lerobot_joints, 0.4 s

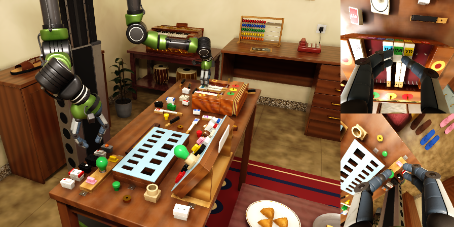R joints 36 4 97 41 -106 89, 443 -398 1019, 0 0 -100, -42 -91 0, 24, tips 0 -21 145, 12 20 147, -12 20 147. L joints 38 -4 88 -38 -68 -106, 347 502 905, 1 0 -100, -20 98 -1, 18, tips 0 18 146, 12 -17 146, -12 -17 146. Torso joints 839. Base. Camera 1099 -889 1511, -52 72 -45, 81 58 0
{"right_j1.pos": 36.0, "right_j2.pos": 4.5, "right_j3.pos": 97.4, "right_j4.pos": 41.0, "right_j5.pos": -106.1, "right_j6.pos": 89.4, "right_grip.pos": 19, "right_thumb_x.pos": 0.0, "right_thumb_y.pos": -21.0, "right_thumb_z.pos": 145.4, "right_index_x.pos": 11.5, "right_index_y.pos": 19.9, "right_index_z.pos": 146.8, "right_middle_x.pos": -11.5, "right_middle_y.pos": 19.9, "right_middle_z.pos": 146.8, "left_j1.pos": 37.7, "left_j2.pos": -3.8, "left_j3.pos": 87.6, "left_j4.pos": -37.6, "left_j5.pos": -68.0, "left_j6.pos": -106.3, "left_grip.pos": 14, "left_thumb_x.pos": 0.0, "left_thumb_y.pos": 17.9, "left_thumb_z.pos": 145.6, "left_index_x.pos": 11.5, "left_index_y.pos": -17.1, "left_index_z.pos": 146.2, "left_middle_x.pos": -11.5, "left_middle_y.pos": -16.8, "left_middle_z.pos": 146.4, "t1.pos": 839.0, "forward.pos": 0.0, "left.pos": 0.0, "turn_left.pos": 0.0}

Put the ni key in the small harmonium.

{"right_j1.pos": 36.0, "right_j2.pos": 4.5, "right_j3.pos": 97.4, "right_j4.pos": 41.0, "right_j5.pos": -106.1, "right_j6.pos": 89.4, "right_grip.pos": 19, "right_thumb_x.pos": 0.0, "right_thumb_y.pos": -21.3, "right_thumb_z.pos": 145.5, "right_index_x.pos": 11.5, "right_index_y.pos": 20.2, "right_index_z.pos": 146.9, "right_middle_x.pos": -11.5, "right_middle_y.pos": 20.2, "right_middle_z.pos": 146.9, "left_j1.pos": 35.4, "left_j2.pos": -4.4, "left_j3.pos": 91.5, "left_j4.pos": -37.5, "left_j5.pos": -72.5, "left_j6.pos": -106.2, "left_grip.pos": 14, "left_thumb_x.pos": 0.0, "left_thumb_y.pos": 18.1, "left_thumb_z.pos": 145.1, "left_index_x.pos": 11.5, "left_index_y.pos": -17.4, "left_index_z.pos": 146.1, "left_middle_x.pos": -11.5, "left_middle_y.pos": -17.1, "left_middle_z.pos": 146.4, "t1.pos": 839.0, "forward.pos": -0.1, "left.pos": -0.1, "turn_left.pos": 0.0}
